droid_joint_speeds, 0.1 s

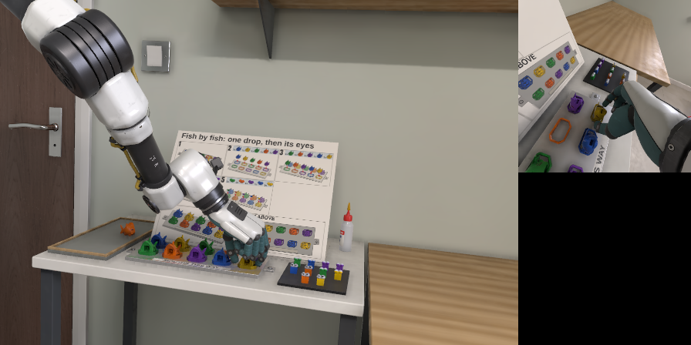R joints -39 52 79 0 -43 139, 186 -668 28, 31 -5 -95, -17 -99 0, 21, tips 15 22 125, 15 72 125, 6 43 72, -10 41 63, -22 39 57. Torso joints 461. Base. Camera -756 -734 336, 99 5 -13, 6 -100 6

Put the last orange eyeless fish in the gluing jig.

[0.00, 0.00, 0.00, 0.00, 0.00, 0.00, 0.78, 0.000, 0.000, 0.000, 0.000, 0.000, 0.000, 0.000, 0.000, 0.000, -0.001, 0.001, 0.016, -0.004, 0.001, 0.012, 0.000, 0.000, 0.000, 0.00]
